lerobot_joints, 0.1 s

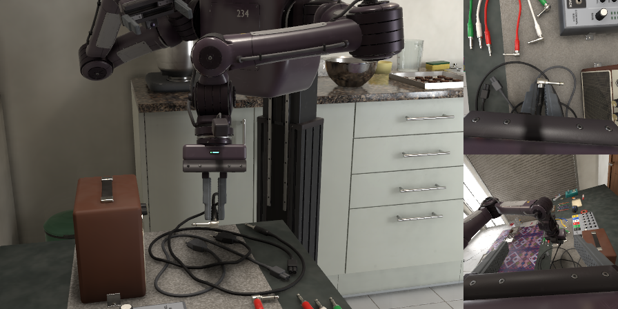R joints 48 49 -14 144 -62 4 -63, 366 3 451, 31 91 -27, 89 -38 -25, 110. L joints 92 53 -99 104 -83 -21 7, 514 291 132, 25 23 -94, 71 -71 2, 12. Torso joints 701. Camera 1161 915 505, -71 -64 -28, -67 74 0
{"right_j1.pos": 47.7, "right_j2.pos": 49.0, "right_j3.pos": -13.5, "right_j4.pos": 144.0, "right_j5.pos": -61.8, "right_j6.pos": 3.7, "right_j7.pos": -62.6, "right_grip.pos": 100, "left_j1.pos": 92.1, "left_j2.pos": 52.5, "left_j3.pos": -99.4, "left_j4.pos": 104.3, "left_j5.pos": -83.4, "left_j6.pos": -20.8, "left_j7.pos": 7.1, "left_grip.pos": 11, "t1.pos": 701.3}

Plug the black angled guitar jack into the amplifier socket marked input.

{"right_j1.pos": 47.7, "right_j2.pos": 49.0, "right_j3.pos": -13.5, "right_j4.pos": 143.9, "right_j5.pos": -61.7, "right_j6.pos": 3.8, "right_j7.pos": -62.7, "right_grip.pos": 100, "left_j1.pos": 100.8, "left_j2.pos": 42.3, "left_j3.pos": -107.6, "left_j4.pos": 94.6, "left_j5.pos": -82.8, "left_j6.pos": -8.3, "left_j7.pos": 14.4, "left_grip.pos": 0, "t1.pos": 701.6}
